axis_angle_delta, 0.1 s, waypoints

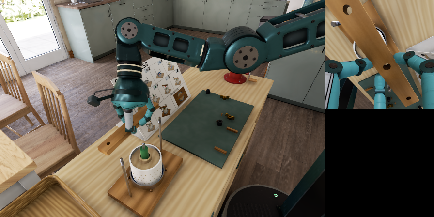R 662 41 255, 3 -5 -100, 1 -100 5, 34, tips 0 -21 148, 30 17 152, -17 10 148. Base. Camera 542 436 626, 7 -79 -61, -100 -7 -3

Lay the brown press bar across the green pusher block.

position: 0.0 0.4 0.1; rotation: 0.52 -0.39 0.76 0.2; gripper: 1.9; thumb: 0.0 0.6 -0.3; index: -2.5 -1.4 -1.1; middle: 1.1 -0.6 -0.6
base: 0.0 0.0 0.0
